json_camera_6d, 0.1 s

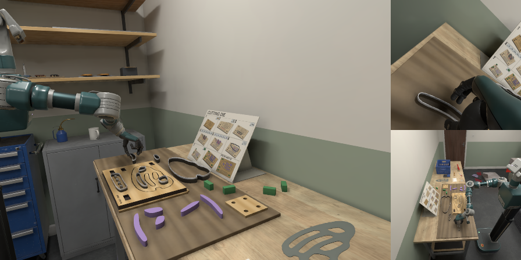R -349 130 1343, 6 98 18, 93 -12 36, 37, tips 15 21 124, 24 72 126, 7 73 125, -10 41 66, -22 39 60. Base. Camera 416, -5 -98 -19
{"arm": {"position": [-0.349, 0.130, 1.343], "rotation": [-0.374, -0.147, 0.916, 0.926, -0.125, 0.358], "gripper": 0.037, "thumb": [0.015, 0.021, 0.124], "index": [0.024, 0.072, 0.126], "middle": [0.007, 0.073, 0.125], "ring": [-0.010, 0.041, 0.066], "little": [-0.022, 0.039, 0.060]}, "base": [0.000, 0.000, 0.000]}

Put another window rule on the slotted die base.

{"arm": {"position": [-0.347, 0.139, 1.343], "rotation": [-0.373, -0.147, 0.916, 0.926, -0.125, 0.357], "gripper": 0.027, "thumb": [0.015, 0.026, 0.124], "index": [0.024, 0.066, 0.126], "middle": [0.007, 0.068, 0.125], "ring": [-0.010, 0.040, 0.065], "little": [-0.021, 0.039, 0.060]}, "base": [0.000, 0.000, 0.000]}
